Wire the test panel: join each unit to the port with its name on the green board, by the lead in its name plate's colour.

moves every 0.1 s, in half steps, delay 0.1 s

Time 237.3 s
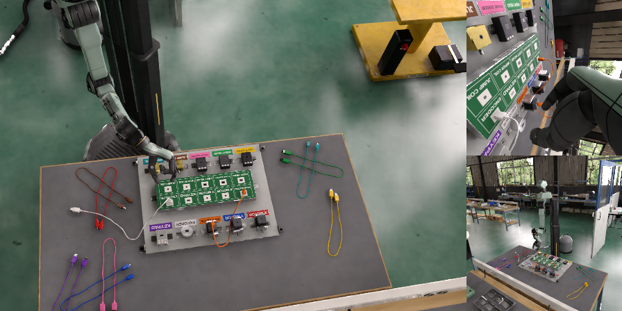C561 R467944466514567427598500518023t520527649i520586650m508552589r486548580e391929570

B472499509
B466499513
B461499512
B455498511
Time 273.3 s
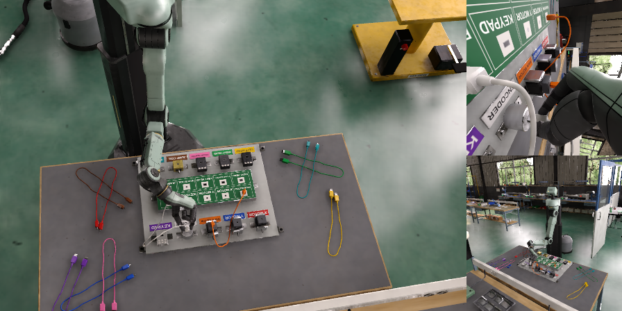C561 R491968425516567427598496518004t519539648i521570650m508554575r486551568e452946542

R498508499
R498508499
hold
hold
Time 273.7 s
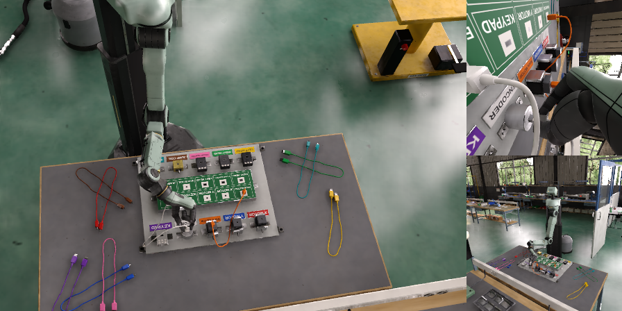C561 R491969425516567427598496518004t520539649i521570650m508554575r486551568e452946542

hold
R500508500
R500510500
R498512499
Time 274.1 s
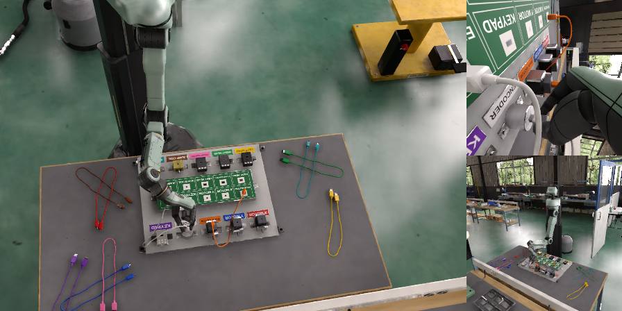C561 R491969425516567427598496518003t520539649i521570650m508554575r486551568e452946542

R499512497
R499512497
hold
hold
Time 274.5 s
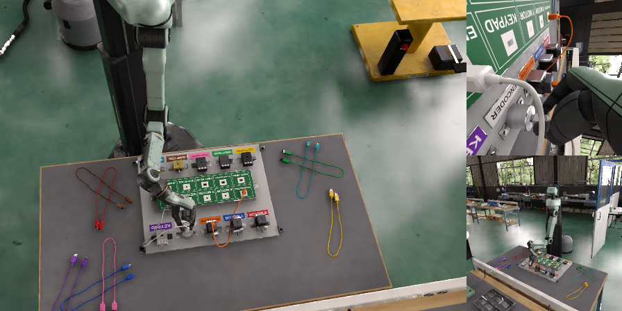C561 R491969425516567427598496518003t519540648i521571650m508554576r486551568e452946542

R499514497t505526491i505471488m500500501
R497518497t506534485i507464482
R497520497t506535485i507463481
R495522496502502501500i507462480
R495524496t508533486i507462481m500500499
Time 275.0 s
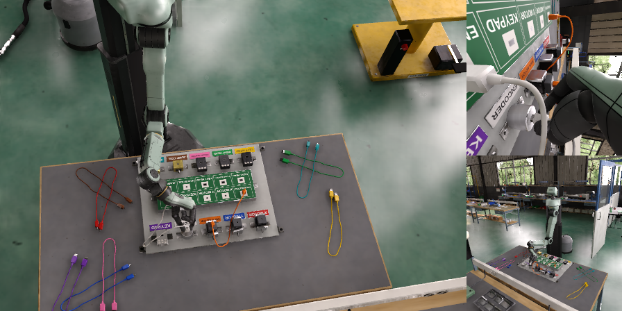C561 R491970425516566427598495518002t518541648i522571651m508554576r486551568e452946542

R493526495t506534485
hold
hold
hold
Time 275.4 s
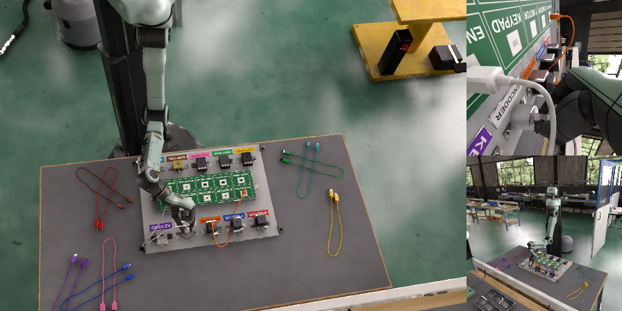C561 R491971425516566427598495517002t518542648i521571651m508554576r486551568e452946542

R496510494t503518494i504480493
R496504494t501500500i500499500
R496502494t500499500i499500500
Ri499500500
Rt499499500i500499499
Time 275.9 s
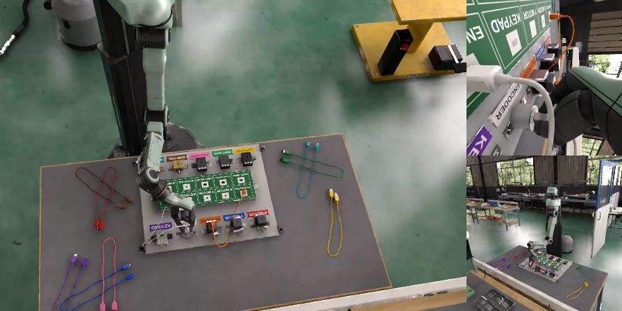C561 R490971425516567427598495517004t519541648i521574651m508554575r486551568e452946542

Rt499498500i500499499
R499500497500500500500t500495500i500502499m500500501r500500501
Rt501492500i500506498m500500502r500498505
Rt501497501i500504499m500499509r500499506
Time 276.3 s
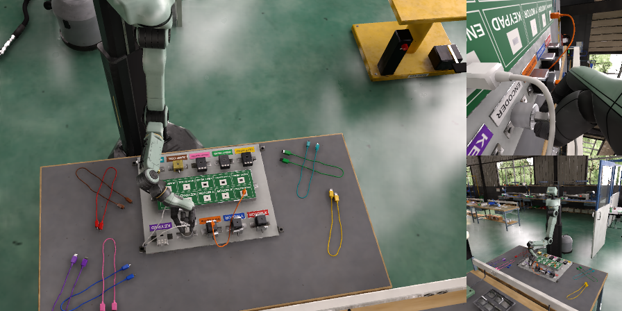C561 R490971425516567428598495517007t518538648i521576651m508554576r486551568e452946542

Rt501498501m500500506r500499506
Rt500496500i499502500m500499505r500499506
Rt501493500i499505500m500500503r500498505
Ri499504500r500499504
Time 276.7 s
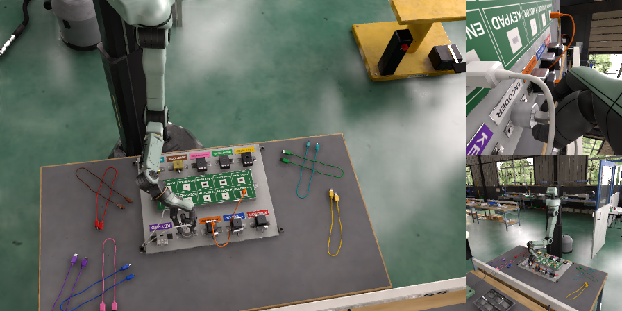C561 R490971424516567428598495517014t519533649i520581650m508553583r486549576e452946542

Rm499500503
Rm499500503
Rt500499500
Rm500500503
hold
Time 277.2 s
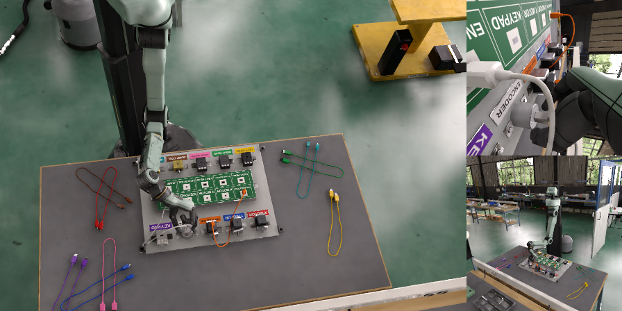C561 R490971424516567428598495517022t520527649i520586650m508552589r486548580e452946542

hold
R499496508
R498490516
R496480526
R494468532
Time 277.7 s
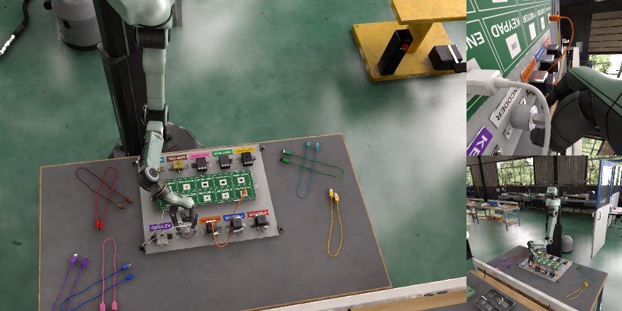C561 R490970427516567428598495517022t520527649i520585650m508552589r486548580e452947543

R495452530499500502500
R496436522
R497422512500500504500
R500416504500500506500
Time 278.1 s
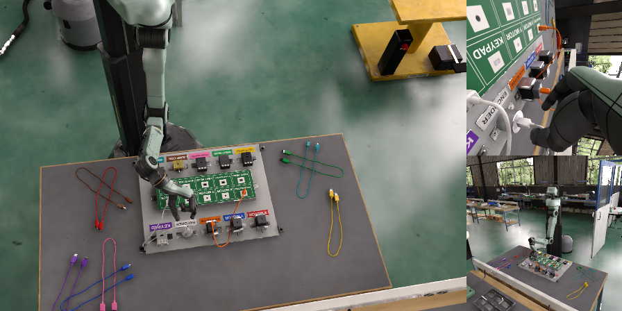C561 R489957433515567427598497517022t520527649i520585650m508552589r486548580e452947546

R502432501
R501454498499500502500
R501478498499500502500
hold
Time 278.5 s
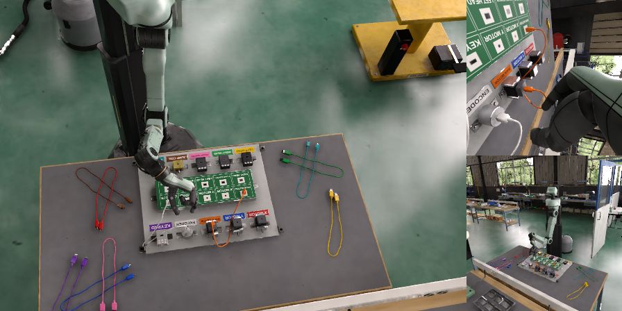C561 R489944433513567427599500517022t520527649i520585650m508552589r486548580e452946541

R501498498
hold
R500500500
hold
B500500498
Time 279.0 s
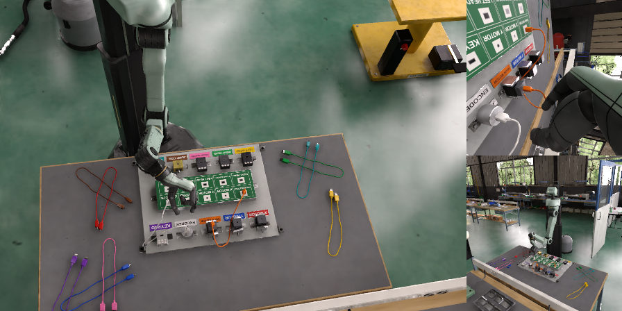C561 R489944433513567427599500517022t520527649i520585650m508552589r486548580e452946540

B502500493
B504500486
B505500478
B506500470
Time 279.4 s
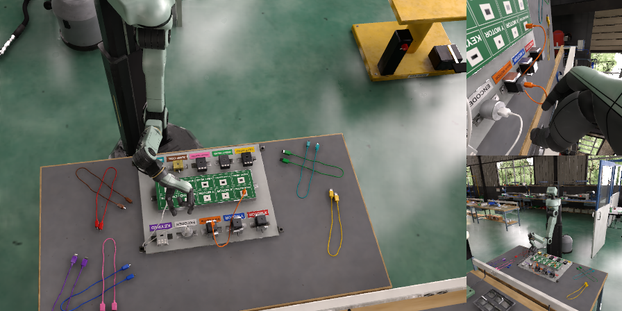C561 R485944431510567426599500514022t520527649i520585650m508552589r486548580e452946539

R498500499 B508500463
B510500457
R498500499 B511499452
B512499447
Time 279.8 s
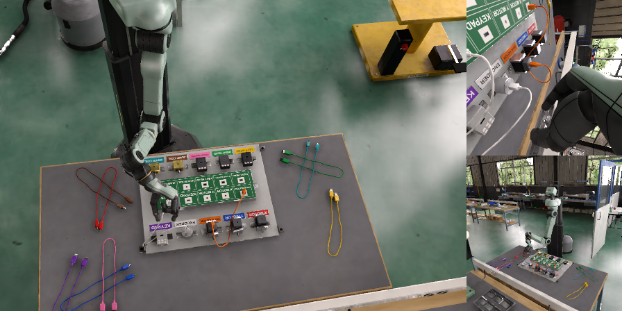C561 R468944424502567426600500502022t520527649i520585650m508552589r486548580e449946535

B513499444
B514499440
B515499437
B516499435
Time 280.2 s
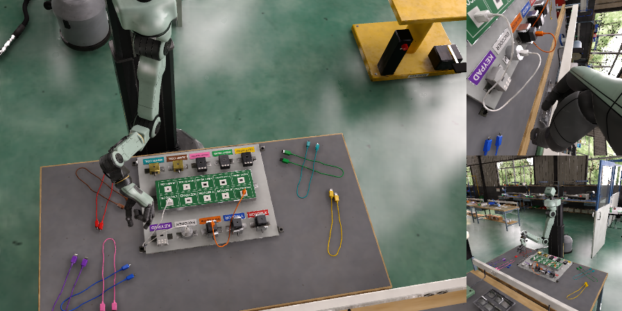C561 R446944417490567426599500487022t520527649i520585650m508552589r486548580e443946530

B516499434
R498500500 B515499433
B515499434
B515499436
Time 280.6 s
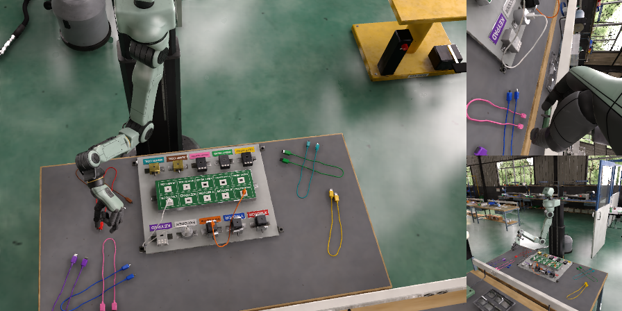C561 R411944413474567431593500464022t520527649i520585650m508552589r486548580e435946525

B515499438
B514499442
B513499446
B511499450
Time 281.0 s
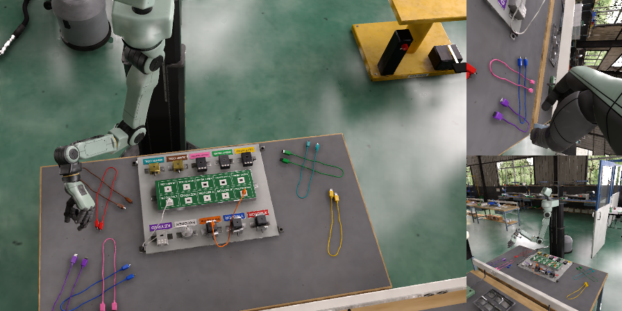C561 R383944416461567437585500448022t520527649i520585650m508552589r486548580e427946521

B510499456
R502498499 B509499462
B508499468
R502500499 B506500475
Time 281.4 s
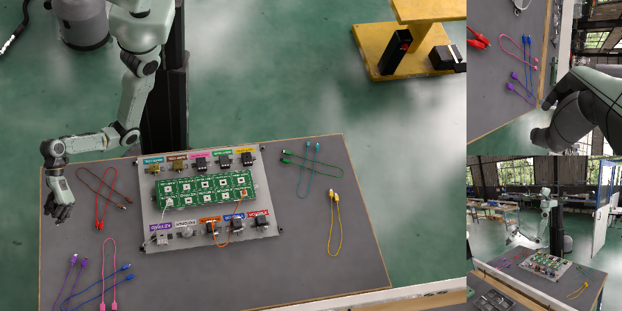C561 R365944421454567442578500438022t520527649i520585650m508552589r486548580e421946520

B504500482
R503500501 B502500489
hold
hold
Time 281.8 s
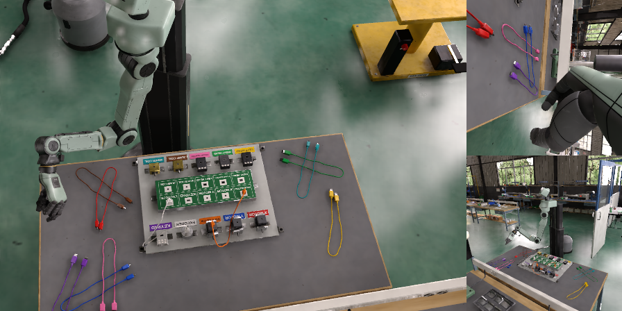C561 R357944425450567445574500433022t520527649i520585650m508552589r486548580e418946519

hold
E511500
E536500
E567500
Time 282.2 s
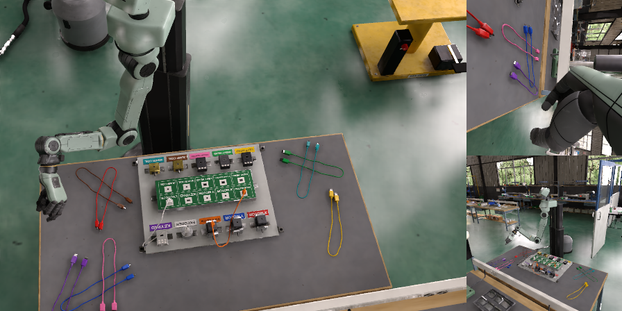C561 R357944424450567445574500433022t520527649i520585650m508552589r486548580e418946519

E588500
E590500
E569500
hold
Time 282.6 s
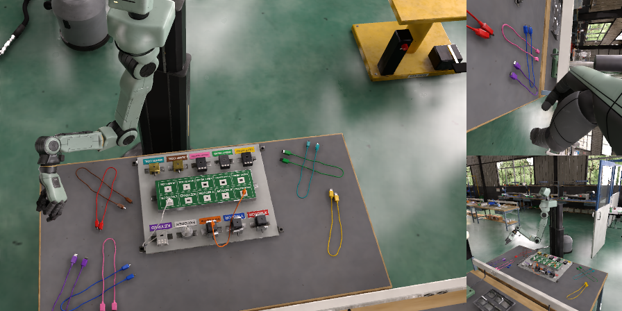C561 R357944424450567445574500433022t520527649i520585650m508552589r486548580e418946519

hold
hold
hold
hold
hold
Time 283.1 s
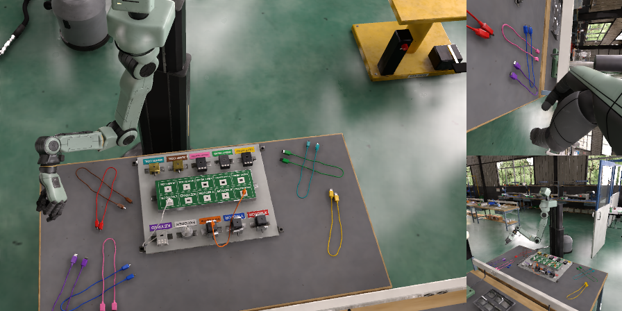C561 R357944424450567445574500433022t520527649i520585650m508552589r486548580e418946519

hold
R508488492504498498500t500503500i500497500
R519476477508496496500t500505500i501496500
R538470454516490491500i501496500
R554472433523484487500t500504499i500496499
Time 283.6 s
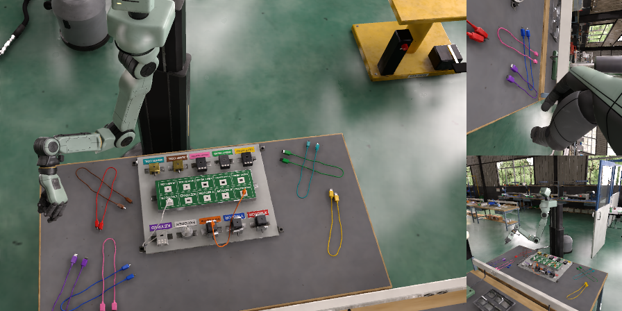C561 R360941421453571447576501435018t520530649i520583650m508552589r486548580e416945517

R564486418527482485500t501514497i502485497m500500497r500500498
R569506414531480482500t499500500i500499500m500500501r500500501
R570524416531480480500t501508499i501493499m500500499r500500499
R564538422529482482500t499493502i498507502m500500502r500500501
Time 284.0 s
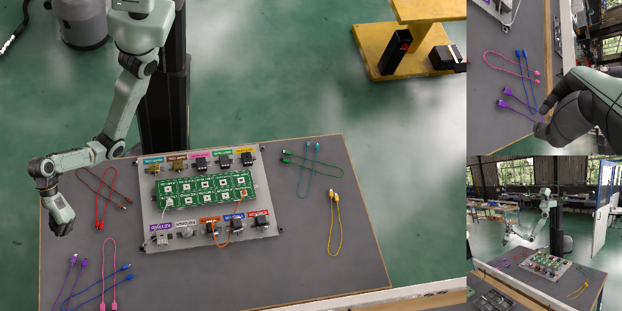C561 R375940403470586459585505447007t520537648i521575649m508552589r486548579e409936498

R551550435527482485500i499505501
R539558450523484485500
R530560458521486485500
R520560469517488487500
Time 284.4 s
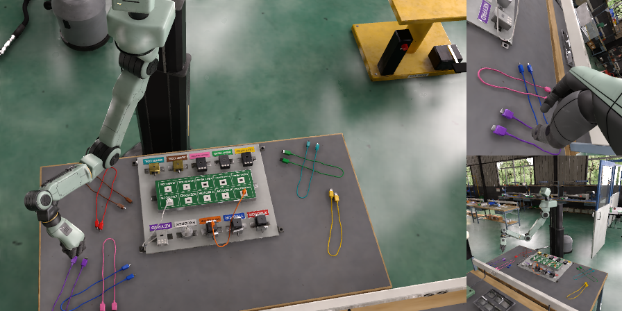C561 R387953391485596475591504459014t519533649i520580650m508552590r486548580e407927483

R513558479516488491500
R511556483516488491500
R507550486514490491500
R504544492512494493500
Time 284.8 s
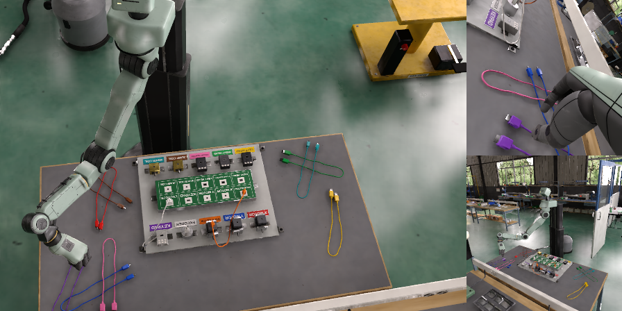C561 R390965386495599488595501469015t519532649i520580650m508552590r486548580e405918473

R500528498506496496500
R500510500
R500500502500500500500
hold
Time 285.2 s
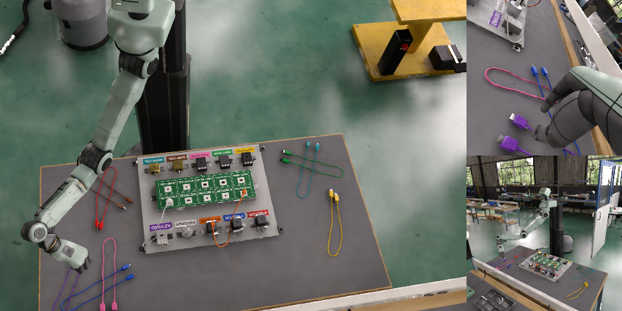C561 R391971386498600492596500471015t519532649i520580650m508552590r486548580e403913469

hold
R500506500
R500512504
R500522508
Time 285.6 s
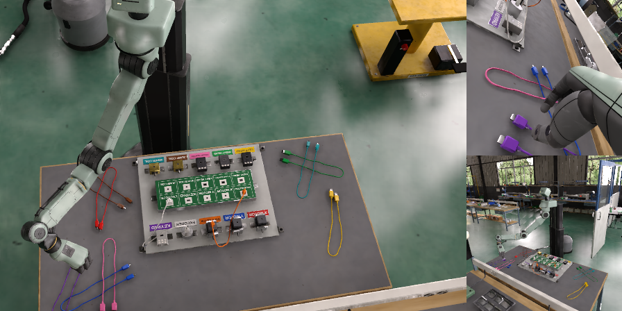C561 R391971386498600492596500471015t519532649i520580650m508552590r486548580e403913469

R501532510
R501536512
R501536512
R503532510
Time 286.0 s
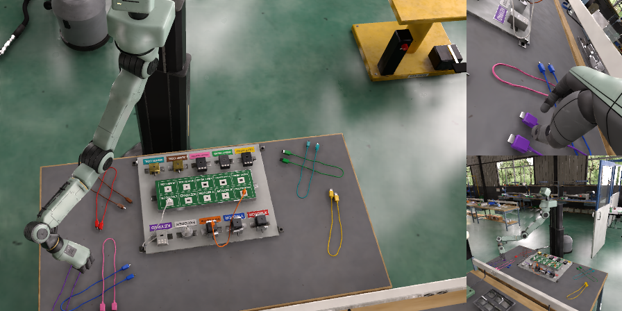C561 R391978388498600492596500471015t519532649i520580650m508552590r486548580e404915471

R502524506
R500514502
R500508500
hold
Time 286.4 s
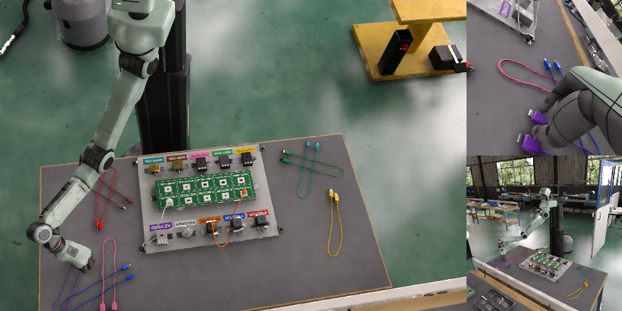C561 R391983389498600492596500471015t519532649i520580650m508552590r486548580e404916472

hold
Rt500505499i500498500
Rt500507499i500496500
R500502500
Rt500503500i500495500
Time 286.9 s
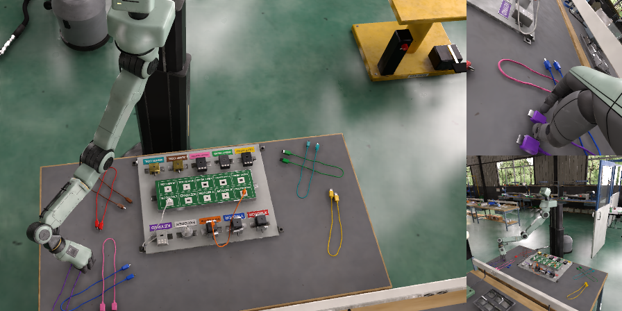C561 R391983389498600492596500471009t519537648i520579650m508552590r486548580e404916472

Rt500502501i501495500
Rt500502501i501494500
Rt500504500i501494500
Rt500506500i501493500
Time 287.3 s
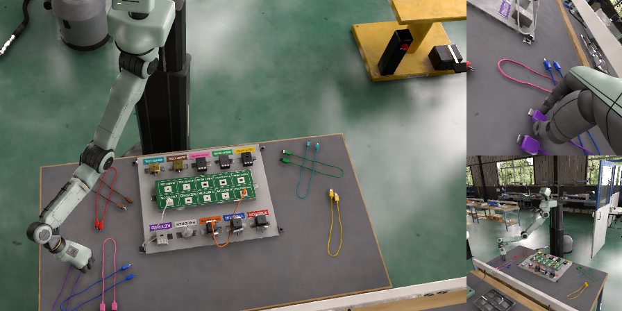C561 R391983389498600492596500471005t519540649i521575651m508552590r486548580e404916472

Rt500504499i500495499m500500499r500500499
Rm500500497r500500497
Ri501496498m500500496
Rm500500496r500500497
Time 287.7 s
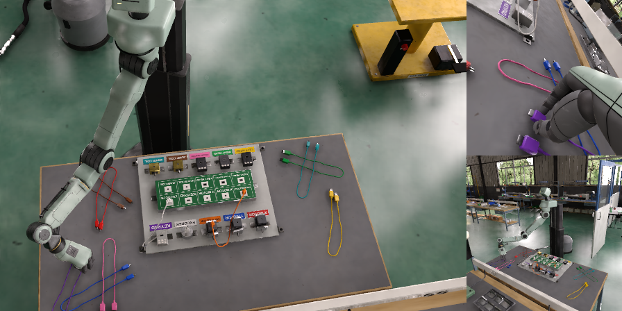C561 R391983389498600492596500471003t519541649i521574651m508552588r486549578e404916472

hold
hold
R498504500502504500500m500500498r500501499
R498504498506510500500
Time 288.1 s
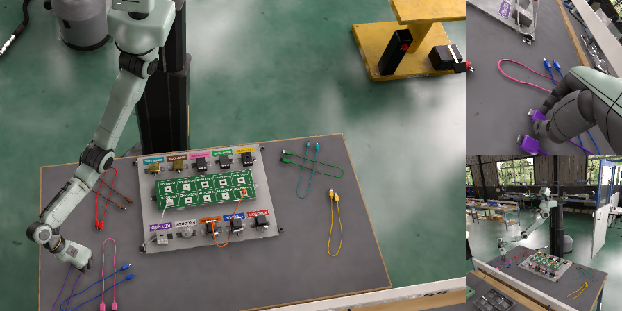C561 R391983389498600492596500471003t519541649i521574651m508552585r486549576e404916472

R498502498512520497500
R498502496516528493500
R498504496518532491500
R496502496518534491500
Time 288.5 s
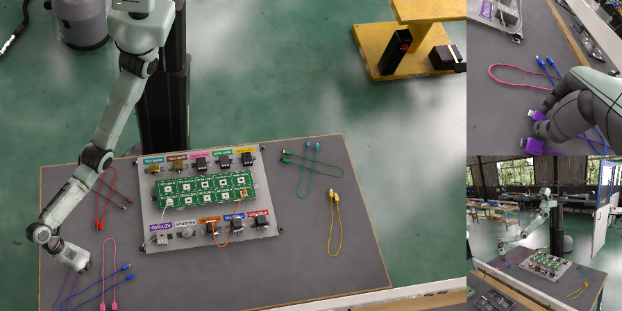C561 R391983389501600502589500455003t519541649i521574650m508552583r486549575e403915471

R496502496517534489500
R496502496517534487500
R496502496515534487500
R498504498513534485500t503503499i500496499r500500499
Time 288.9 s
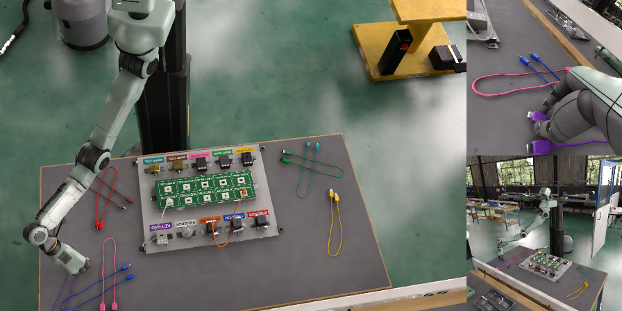C561 R391983389512598514574500433003t518541649i521574650m508552583r486549575e401912470

R496504500513536483500
R494504502513534483500
R494506500511534483500
R494506500509534481500
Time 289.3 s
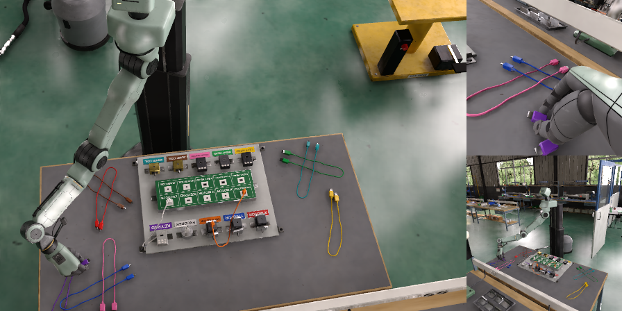C561 R390983388528594518554500416003t519541649i521574650m508552583r486549574e399912471

R496506502509534481500
R496506504509534479500
R496506504507534480500
R496506504505536480500
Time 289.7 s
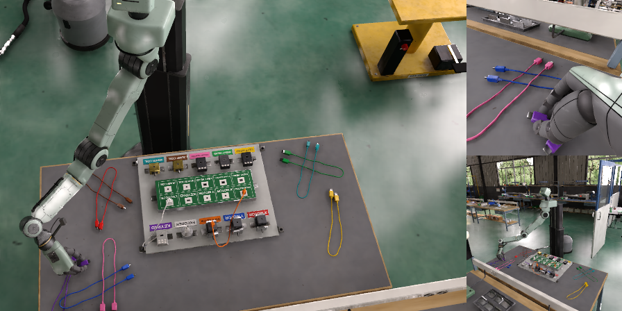C561 R390983388547587515530500405003t520541649i521574650m508552583r486549574e398915475

R498506506503534480500
R498508506501534480500
R498508506499534480500
R498506506499530480500
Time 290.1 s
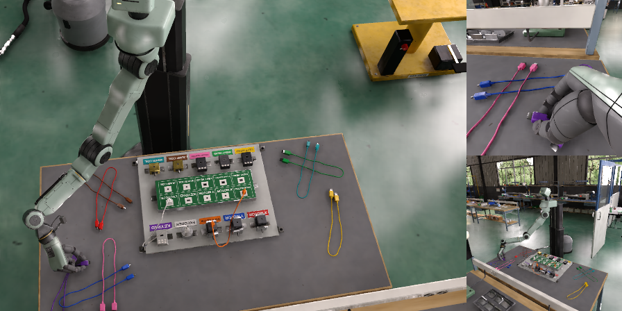C561 R389984389562579502504500400003t521541649i521574650m508552583r486549574e400923483

R500506506499522486500
R500504504500514492500
R502504502500508496500t499503499
hold
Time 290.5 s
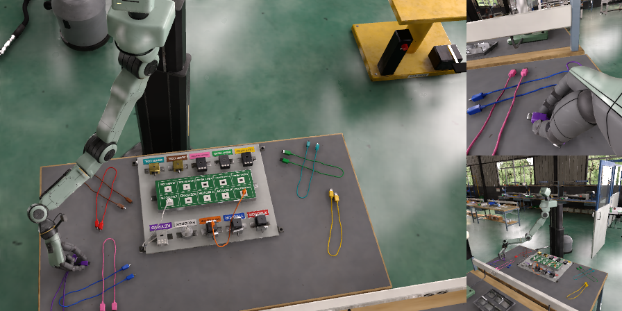C561 R389984389568573493490500401003t521541649i521574650m508552583r486549574e403929489

hold
Rt499505499i501494498
Rt499509498i501490497m500500499
Rt500515496i502485495m500500497r500501498
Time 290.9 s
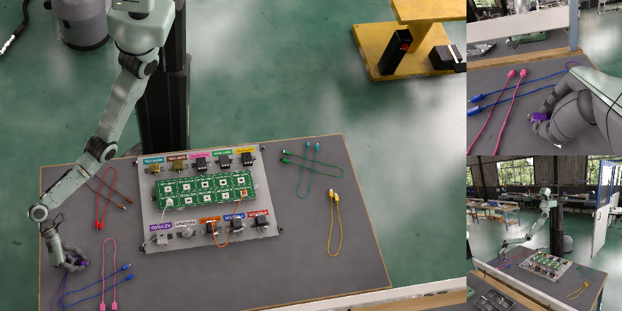C561 R389984389569572492488500401003t521541649i521574650m508552583r486549574e403929490

Ri502485495m500500496r500501497
Rt500515495r500501497
Rm500500497r500501497
R502502500m500501497r500501497
R502496500
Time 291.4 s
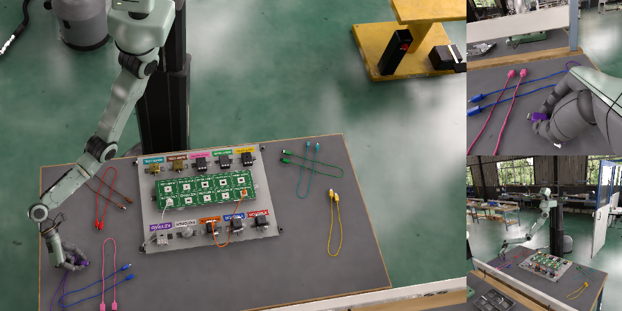C561 R389984389569572492488500401002t521541648i521573650m508553579r486551570e403929490

R502486500498500500500
R502462498498502496500t500510497i502489497m500501499r500500499
R500434496498506494500
R500406492495510488500
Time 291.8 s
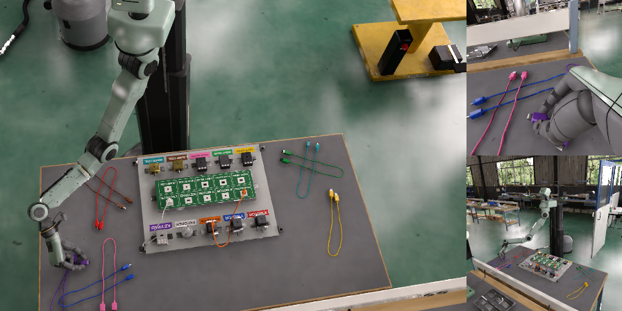C561 R390980389570571491487500401003t520541648i521573650m508554577r486551568e404930491

R501388488493514484500
R503380480493518480500t501512497i502486496
R505378474491520478500t501514496i502485495
R506380468491520478500t501515495i502485495
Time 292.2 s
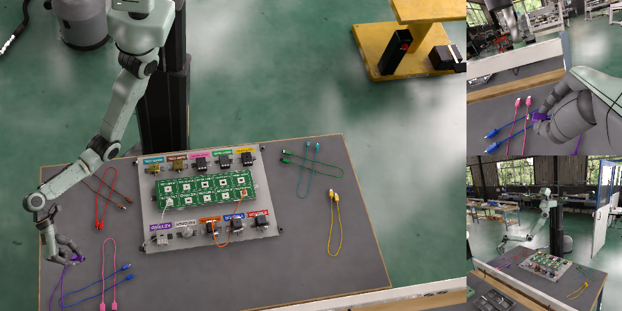C561 R390956386575563480476497403003t519541648i521573650m508554576r486551568e405932493

R506382462491518478500
R506382460491518478500
R506384458493520478500
R508384458493520480500
